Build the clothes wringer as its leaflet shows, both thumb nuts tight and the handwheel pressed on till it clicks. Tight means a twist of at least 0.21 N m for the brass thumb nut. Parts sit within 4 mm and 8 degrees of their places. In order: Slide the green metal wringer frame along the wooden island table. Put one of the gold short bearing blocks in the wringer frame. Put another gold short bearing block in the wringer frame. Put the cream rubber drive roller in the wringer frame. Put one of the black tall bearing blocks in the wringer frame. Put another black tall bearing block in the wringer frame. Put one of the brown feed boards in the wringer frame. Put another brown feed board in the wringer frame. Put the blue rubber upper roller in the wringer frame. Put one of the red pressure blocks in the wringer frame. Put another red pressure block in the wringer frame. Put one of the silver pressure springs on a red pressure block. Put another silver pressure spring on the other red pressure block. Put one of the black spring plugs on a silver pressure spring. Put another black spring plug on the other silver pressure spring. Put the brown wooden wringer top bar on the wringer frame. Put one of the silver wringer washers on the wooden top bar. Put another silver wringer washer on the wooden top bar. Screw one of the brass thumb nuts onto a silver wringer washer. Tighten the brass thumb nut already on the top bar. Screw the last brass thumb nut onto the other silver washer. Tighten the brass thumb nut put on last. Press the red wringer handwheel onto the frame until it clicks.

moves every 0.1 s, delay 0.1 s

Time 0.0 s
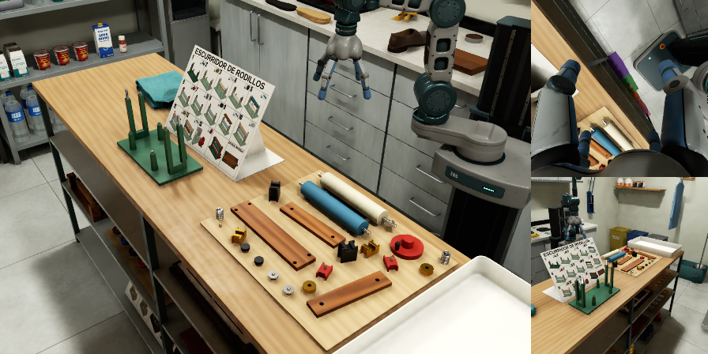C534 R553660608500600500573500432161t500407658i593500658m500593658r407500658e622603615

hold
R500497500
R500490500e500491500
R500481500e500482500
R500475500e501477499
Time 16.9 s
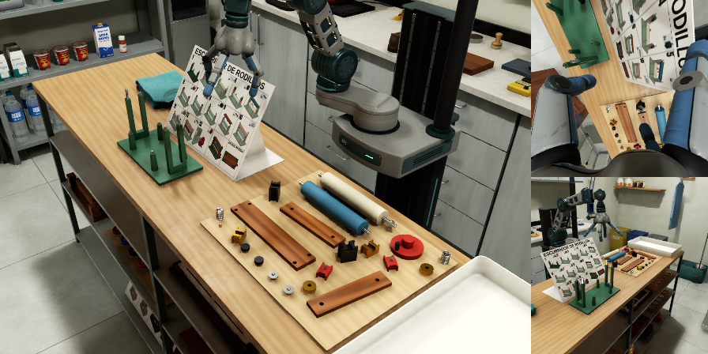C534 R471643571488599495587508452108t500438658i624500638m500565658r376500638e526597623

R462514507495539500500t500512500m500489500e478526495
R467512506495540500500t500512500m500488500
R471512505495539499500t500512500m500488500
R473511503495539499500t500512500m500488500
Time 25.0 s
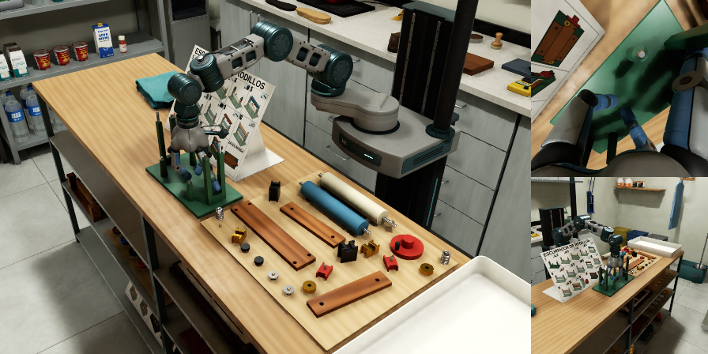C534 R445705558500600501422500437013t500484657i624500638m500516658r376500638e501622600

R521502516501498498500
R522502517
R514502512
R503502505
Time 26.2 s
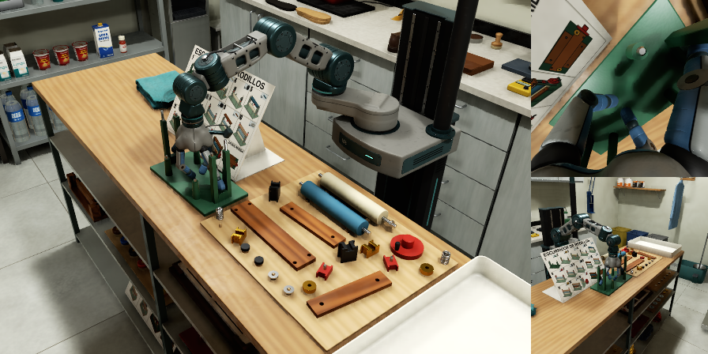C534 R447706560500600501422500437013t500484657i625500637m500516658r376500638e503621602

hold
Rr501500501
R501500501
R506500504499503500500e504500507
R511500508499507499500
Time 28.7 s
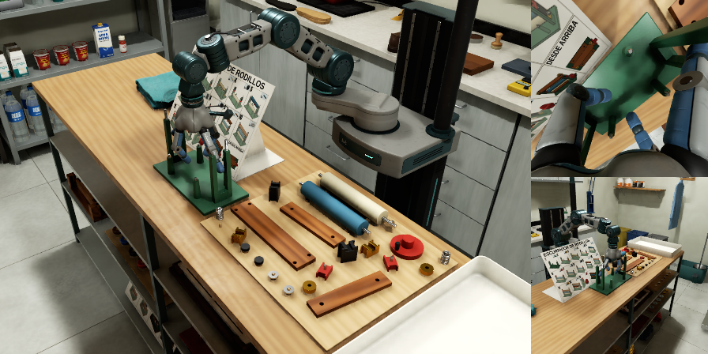C534 R448689560499600499420499439042t500469657i624500638m500530658r376500638e505615604

R500451500
R500451499
R503451495499500503500e511478488
R507455487497501506500e521470487
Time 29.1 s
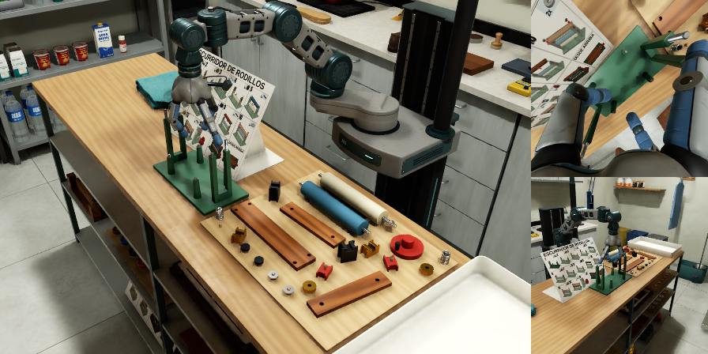C534 R448668560499600499420498440043t500469657i624500638m500531658r376500638e507610603

R517472469496508507500e523477484
R525491452496517505500e520491479
R528499443495524503500e515500473
R529501441495527500500e510506466
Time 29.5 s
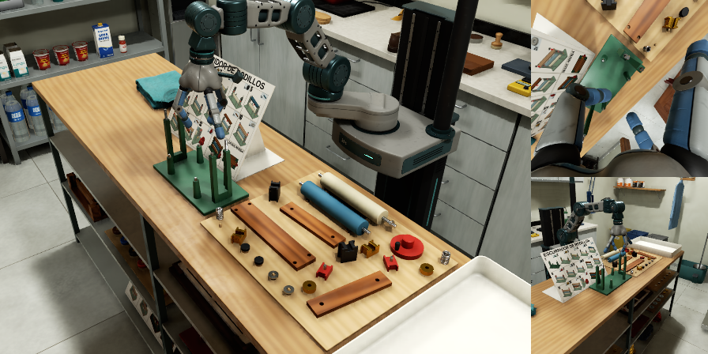C534 R456657545490599494412488454043t500469657i624500638m500531658r376500638e515603597

R528503441495529498500e507510460
R527507442496530497500e507513455
R526517446498530495500
R524528449499531494500
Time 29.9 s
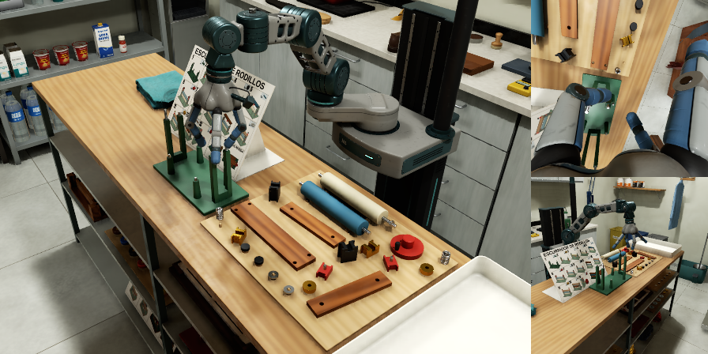C534 R468659520490599492401490497043t500469657i624500638m500531658r376500638e518606581

R522538452501532493500
R520543457502532494500
R517549463503527495500
R513553472503520497500
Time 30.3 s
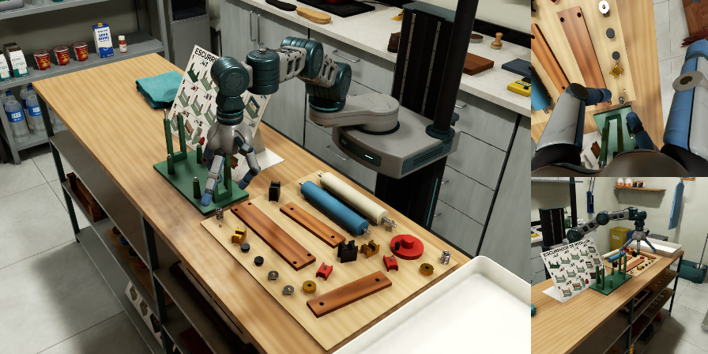C534 R477676501497600498410499543043t500469657i624500638m500531658r376500638e519619559

R507551483502511498500
R504545492500504500500
R501531498
R500518500
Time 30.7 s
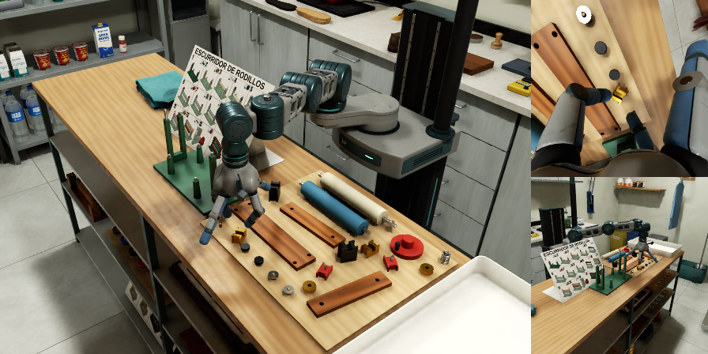C534 R481697494500600501417499556043t500469657i624500638m500531658r376500638e519638548

R500509500
hold
hold
R499500500
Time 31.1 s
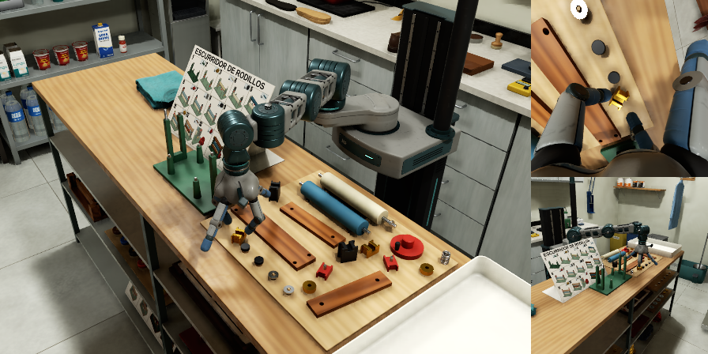C534 R480700494499600500417499556043t500469657i624500638m500531658r376500638e519644549

hold
hold
hold
R501489501
R500477501
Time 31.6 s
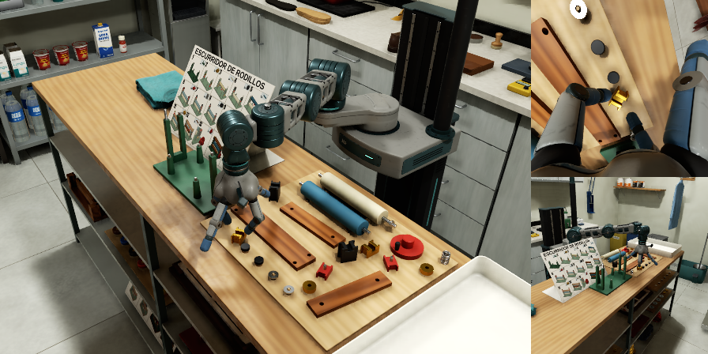C534 R480700494499600500417499556043t500469657i624500638m500531658r376500638e519644549

R500470500
R500470500
R501477500
R500485500
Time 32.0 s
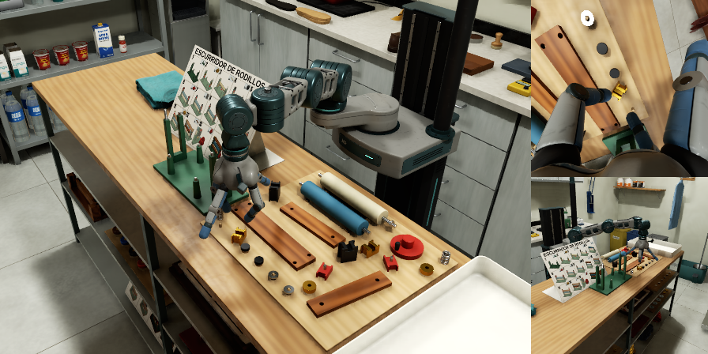C534 R480689494499600500417500556043t500469657i624500638m500531658r376500638e520633549

R500493500
hold
hold
hold
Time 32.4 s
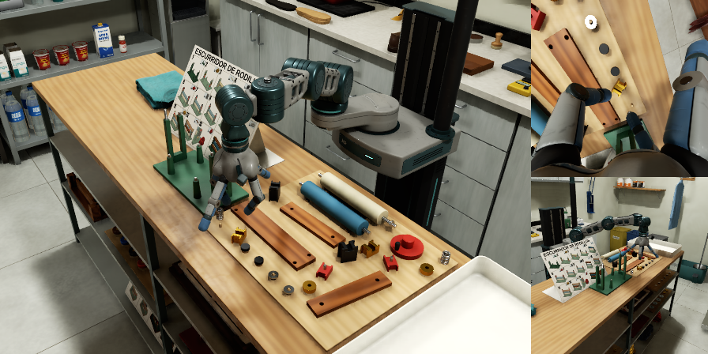C534 R480685494499600500417499556043t500469657i624500638m500531658r376500638e520629549

hold
R498500500
R495500500501500500500
R491500500502500501500
R488500499502500502500e497488499
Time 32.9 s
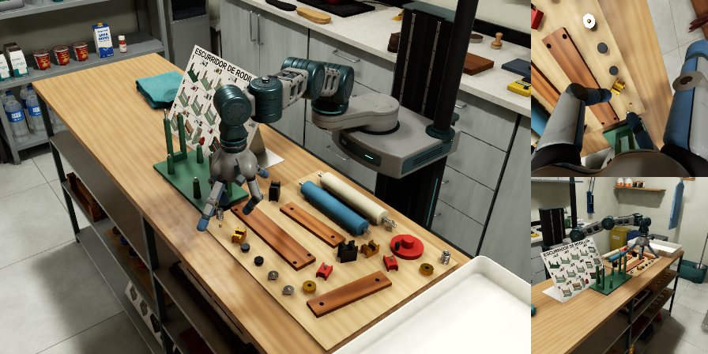C534 R479685494499600501417499556043t500469657i624500638m500531658r376500638e520628548

R487500499502500503500e498484500
R488500500502500503500e502482498
R492501499e502482498
R497503499e504482500
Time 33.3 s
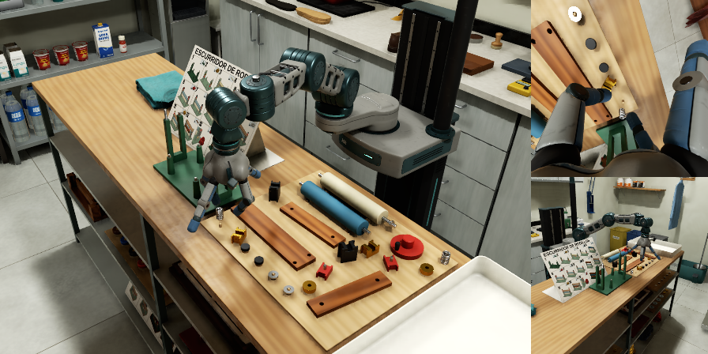C534 R474686494496600504417494555043t500469657i624500638m500531658r376500638e520622547

R501503500499500500500e507481501
R507503500498500499500e509482502
R512504500498500498500e510484503
R513504501497500497500e510486504
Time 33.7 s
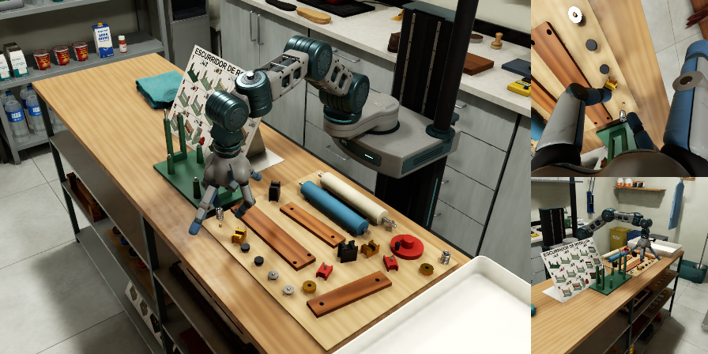C534 R476687494497600503417495555043t500469657i624500638m500531658r376500638e523615547

R512502501497500497500e508489503
R510501501
R505501501499500499500
hold
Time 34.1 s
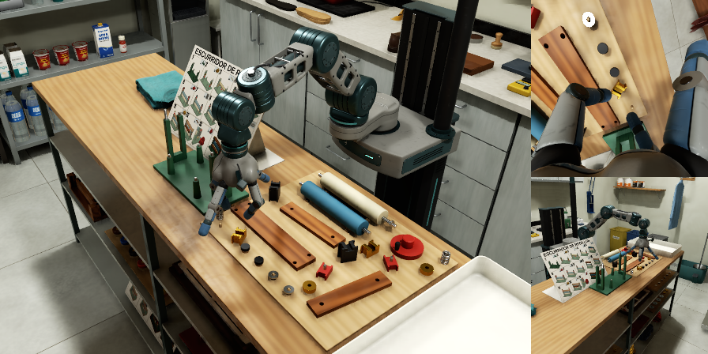C534 R480688494499600500417499555043t500469657i624500638m500531658r376500638e526610548

hold
hold
hold
R500514500
R500528500
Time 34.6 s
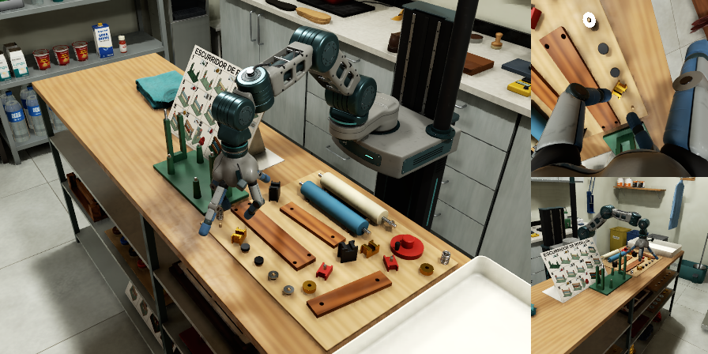C534 R480688494500600500417500555043t500469657i624500638m500531658r376500638e526610549

R500528500
R500520500
R500510500
R500504500
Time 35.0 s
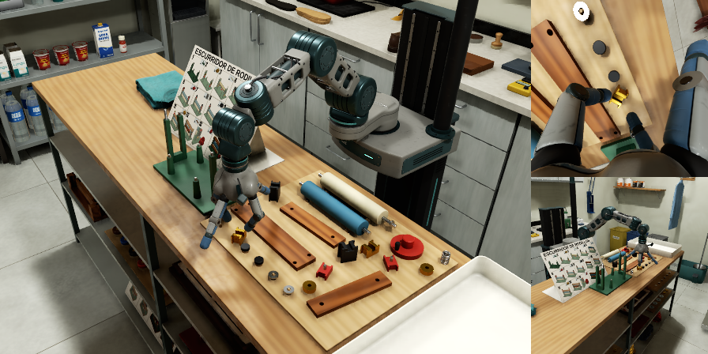C534 R480699494500600500417500555043t500469657i624500638m500531658r376500638e525612547

R500501500
hold
hold
R501509500500501500500
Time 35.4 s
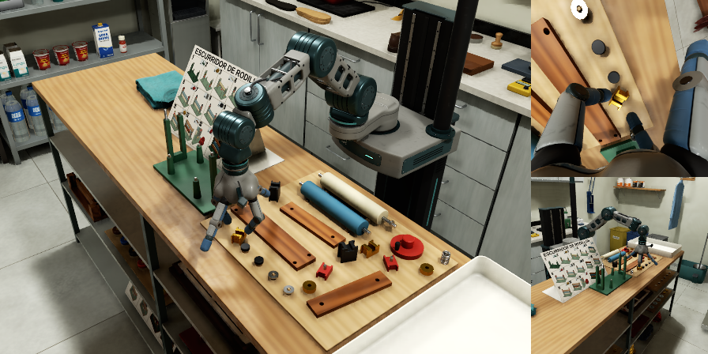C534 R480700494500600500417500555043t500469657i624500638m500531658r376500638e525612547

R502517500
R501518500
R500513500
R500507500
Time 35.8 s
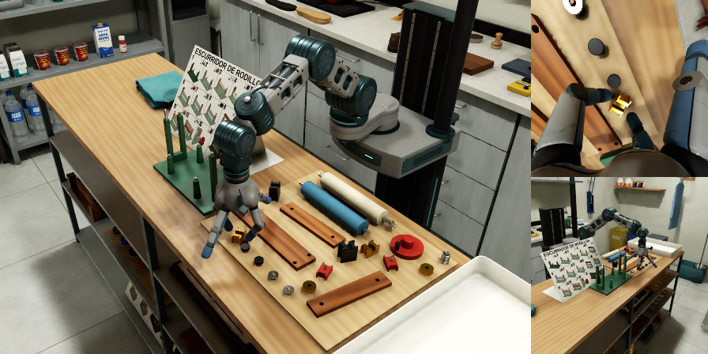C534 R481706494500600500417500556043t500469657i624500638m500531658r376500638e524614546

hold
hold
hold
Rt500511500m500488500
hold
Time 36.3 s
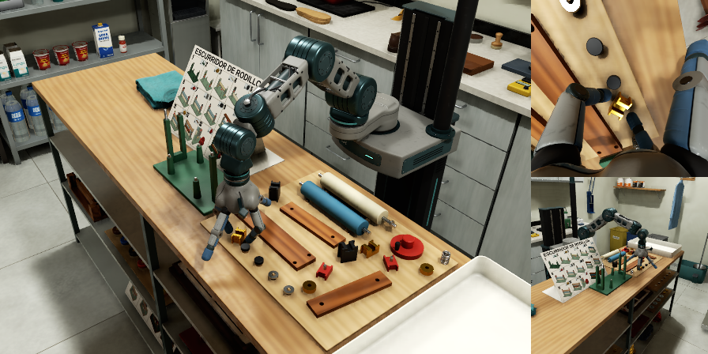C534 R481707494500600500417500556042t500469657i624500638m500530658r376500638e524614545

Rt500512500m500487500
Rt500501499m500496498
Rt500506496i498500502m500488493r502500502
Rt500513492i495500505m500477486r506500505
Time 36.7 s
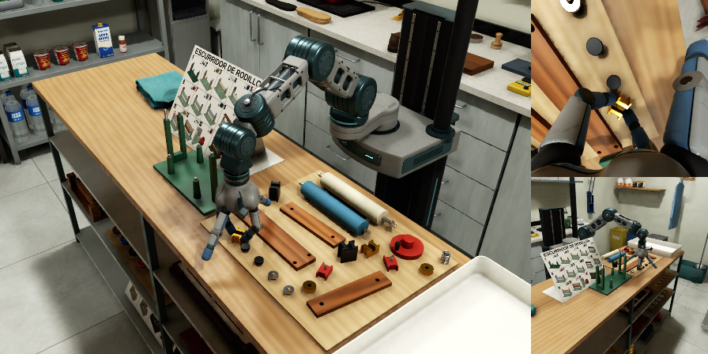C534 R481707494500600500417500556023t500479657i624500638m500521658r376500638e524614545

Rt500516491i493500506m500473483r507500506
Ri493500506r507500506
Ri493500505m500475485r507500505
Rt500513493i493500505r507500505
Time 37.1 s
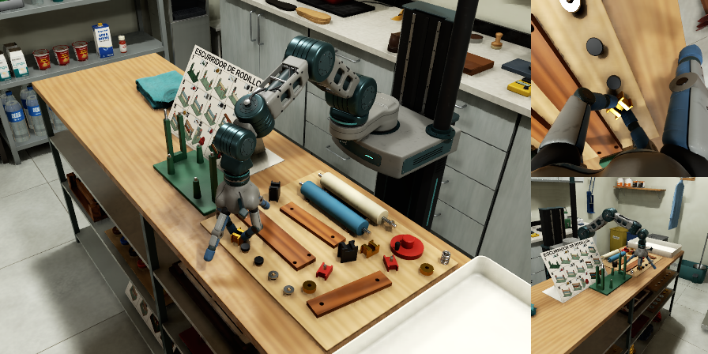C534 R481707494500600500417500556015t500483654i617500644m500517655r383500644e524614545

Ri493500505r507500505
Ri493500505r507500505
Ri493500505r507500505
R499492501
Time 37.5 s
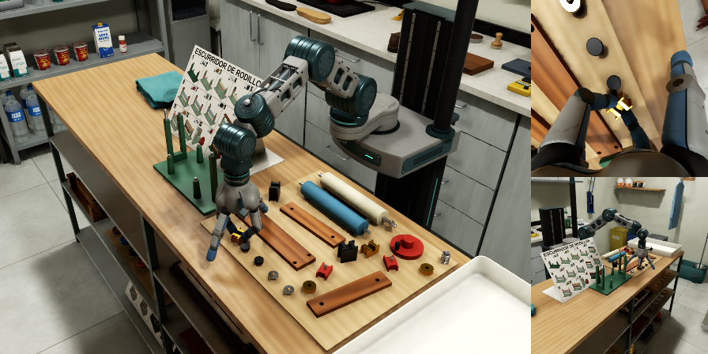C534 R481707494500600500417500556015t500483654i608500650m500516655r392500651e524614545

R498479503501501500500i499500501r501500501
R494465511i503500498r497500498
R488454522500501500500
R483449532
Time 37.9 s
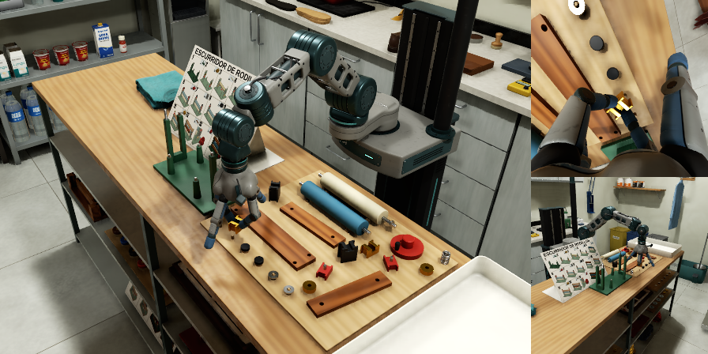C534 R479697497500600501418499557015t500483654i607500652m500516655r393500652e525612548

R480448536499501500500
R479449538498501502500
R479449539497501504500
R478452542497502505500
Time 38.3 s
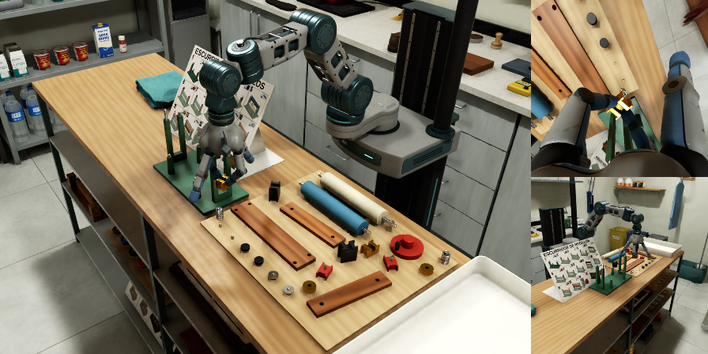C534 R470675512497600498419499558015t500483654i608500651m500516655r392500651e525603560

R476457545496503506500
R473466549497504505500
R471476554499506503500
R469487557500507502500
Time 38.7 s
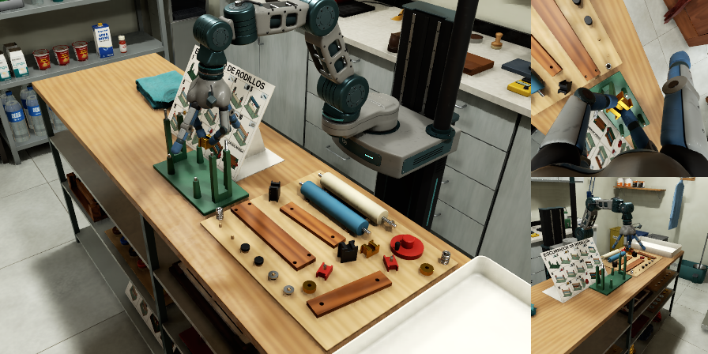C534 R459658532489599493422496562014t500483654i609500651m500516655r392500651e527596574

R468495558501507501500
R467498558501507500500
R467500558501508500500
R467500558501508501500
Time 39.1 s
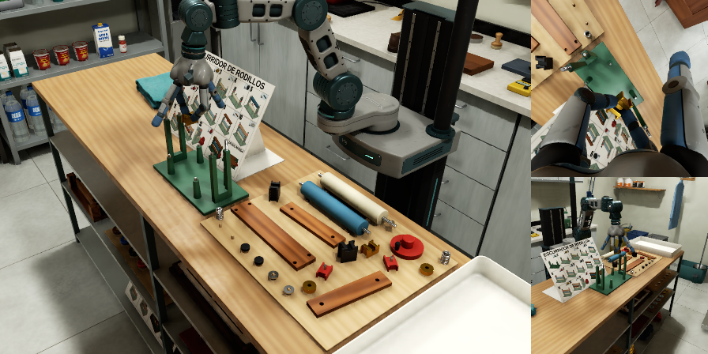C534 R445656557488599495429495570014t500483654i609500651m500516655r392500651e522596585

R468500559501508501500
R471501553501508496500
R474503542503507489500
R482511528503505488500
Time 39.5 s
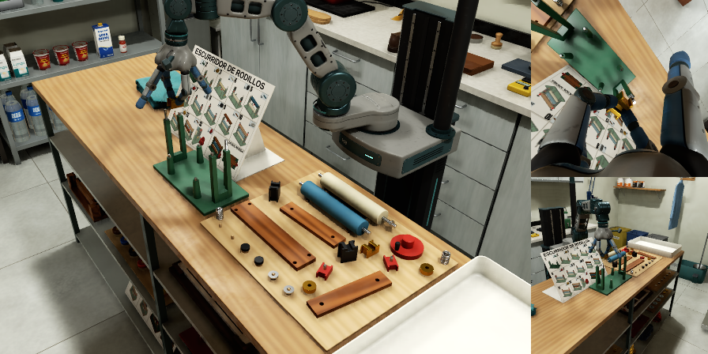C534 R432656580491600498437496578014t500483654i609500651m500516655r392500651e511599594

R492522512
R499523502
R501517499500500500500
R500510499
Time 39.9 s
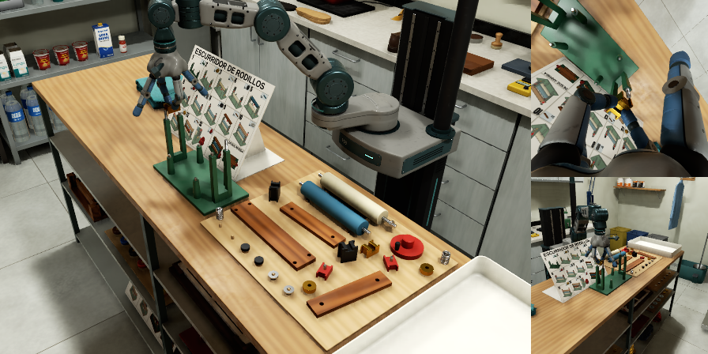C534 R429664586500600500439500580014t500483654i609500651m500516655r392500651e500607597

R500504499e498512488
Re496515493
R501500500
Re495515494
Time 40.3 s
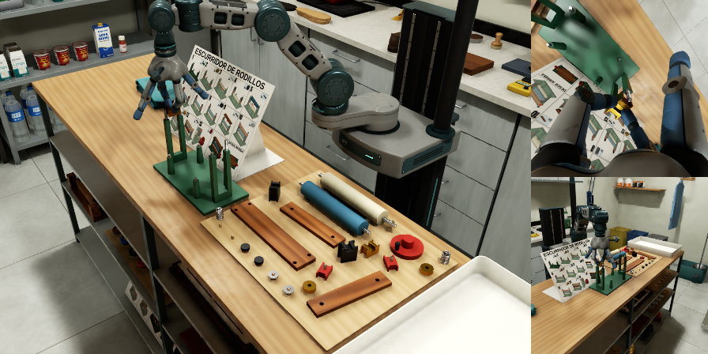C534 R429666586500600500440500580014t500483654i609500651m500516655r392500651e500607596

Re495516494
Re495516494
Re495516494
Re495516494
R500499500
hold
R500500500
R499501500
R499503500
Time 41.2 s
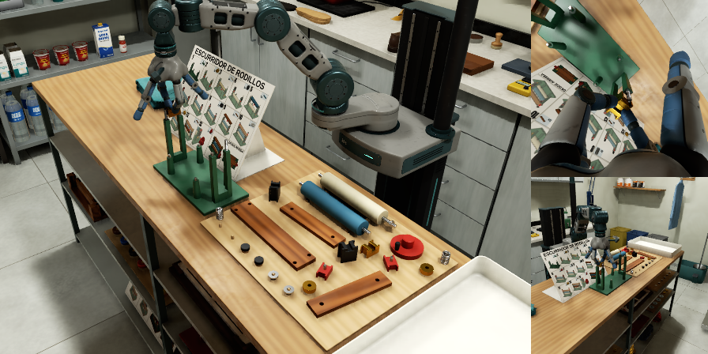C534 R429667586500600500440500580014t500483654i609500651m500516655r392500651e500607596

R499504500
R500504500
R501504500
R501504500
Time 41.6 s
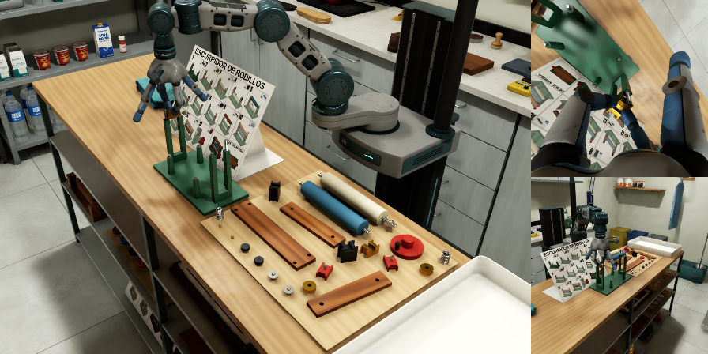C534 R429668585500600500440500580014t500483654i609500651m500516655r392500651e500607596

R500505500
R500504500
hold
hold
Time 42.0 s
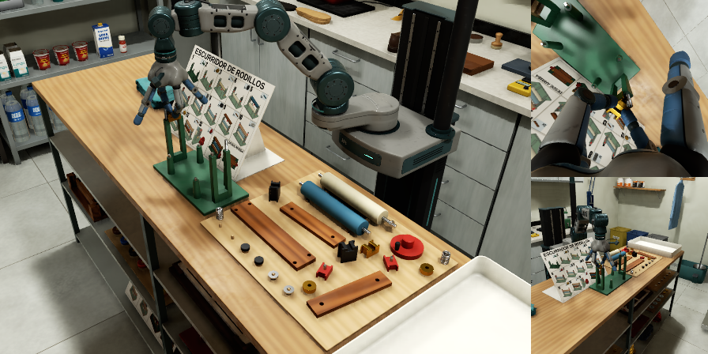C534 R429670586500600500440500580014t500483654i609500651m500516655r392500651e500607596

hold
R500510500
R500521500
R500526500
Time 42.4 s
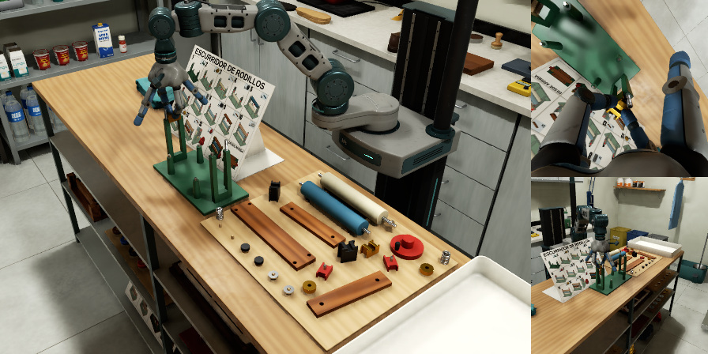C534 R429672586500600500440500580014t500483654i609500651m500516655r392500651e500607596

R500526500
R500526500
R500525500
R500521500
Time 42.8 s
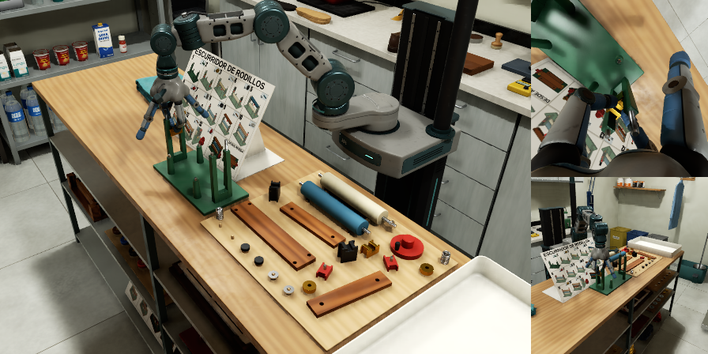C534 R429684585500600500440500580014t500483654i609500651m500516655r392500651e499608595

R500515500
R501508500
hold
hold
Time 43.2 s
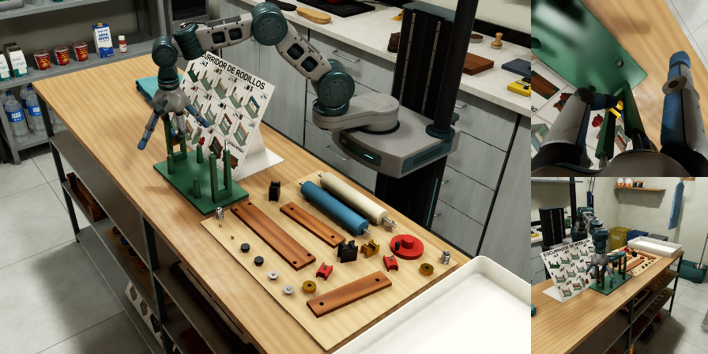C534 R429691585500600500440500580014t500483654i609500651m500516655r392500651e499609595

hold
hold
R500500500t500507497m500488494
Rt500499500m500500501
Rt500498500m500502500
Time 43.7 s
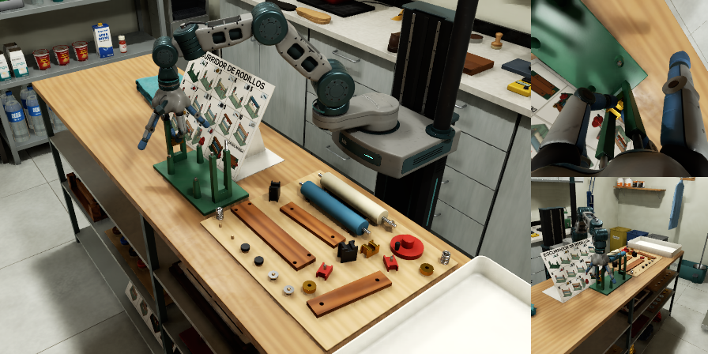C534 R429691586500600500440500580015t500483655i609500651m500516655r392500651e499609595

Rt500496500m500504500
Rt500496500m500504499
Ri504500497m500505500r496500497
Rt500496502i507500495m500506501r493500495
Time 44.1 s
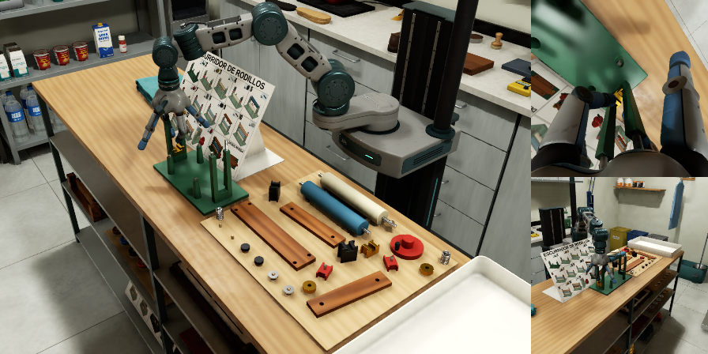C534 R429691585500600500440500580023t500479655i609500651m500520656r392500651e499609595

Rt500496502i510500492m500505501r490500492
R500493500t500496502i510500492m500504501r490500492
R500480500
R500467500i506500495r494500495
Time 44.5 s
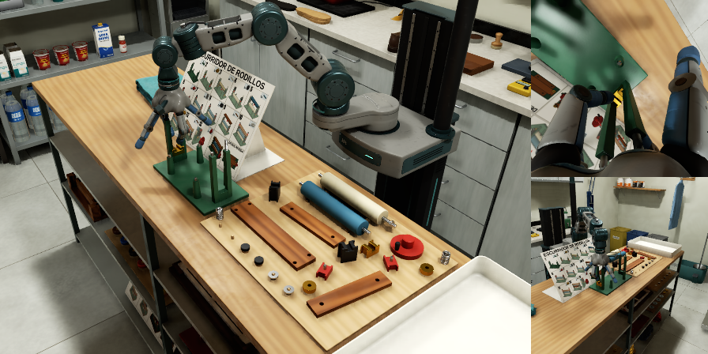C534 R429690585500600500440500580033t500474657i618500644m500526657r382500644e499609595

R500459500t500499500
R500456500
R500456501
R505462496500499502500i501500499r499500499
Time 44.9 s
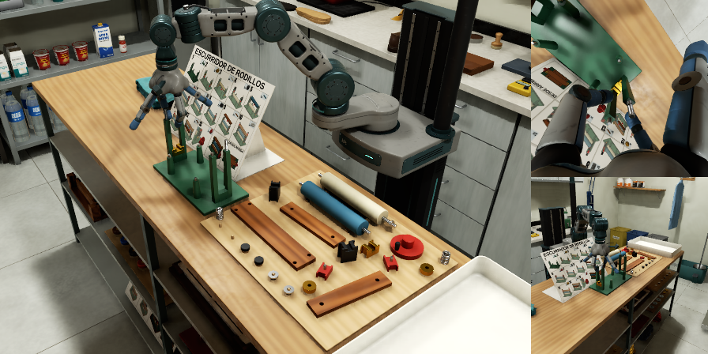C534 R429674585500600500440500580036t500472657i623500639m500527657r377500639e501607596

R515474488499498507500e531479491
R525483480498498511500
R537490472498499506500
R545496466499500499500
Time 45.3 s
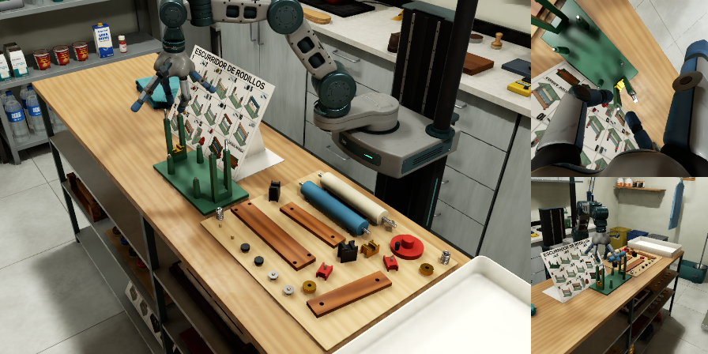C534 R434661581490600498438495579036t500472657i624500638m500527657r376500638e512599594

R548502461501501495500
R550504458501500494500
R550507459502500494500
R549510461502500494500
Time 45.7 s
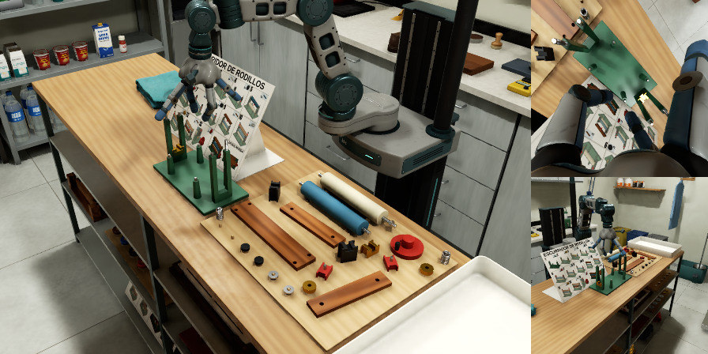C534 R455661565494600498438498579036t500472657i624500638m500527657r376500638e528593587

R550513460502499495500
R550515461
R549516461500501499500
R549516461
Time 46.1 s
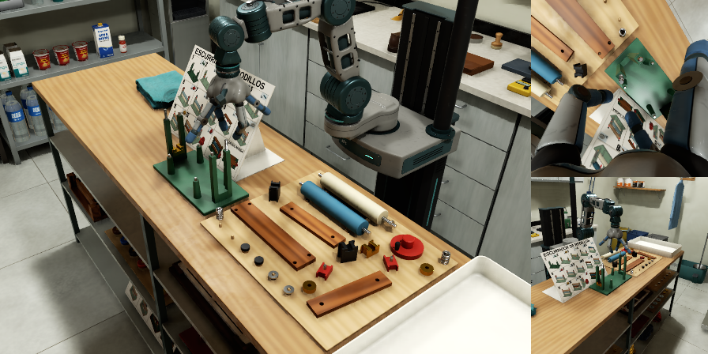C534 R476667549499600501438499578036t500472657i624500638m500527657r376500638e540591581

R549517461500501499500
R549517462
R548517462500501500500
R548517461
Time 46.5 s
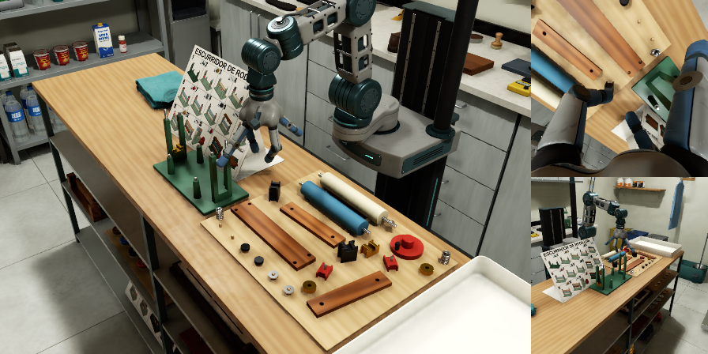C534 R497674532500600501439499580036t500472657i624500638m500527657r376500638e551590575

R549518461
R549518462
R549518462499501500500
R548517461
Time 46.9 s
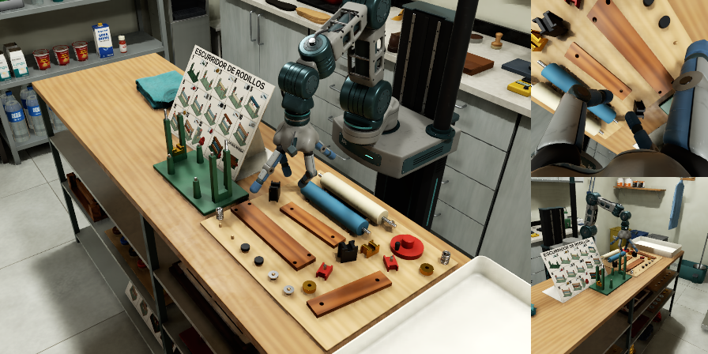C534 R518682516500600501440499580036t500472657i624500638m500527657r376500638e560590568

R548517461
R549517462499501499500
R549518462499502500500
R548517462500502500500
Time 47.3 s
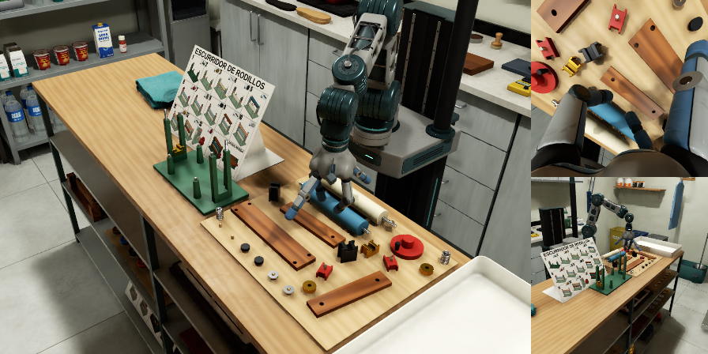C534 R539689499500600501442499581036t500472657i624500638m500527657r376500638e566592557

R543516466
R535515472
R522513483499499500500
R510512492
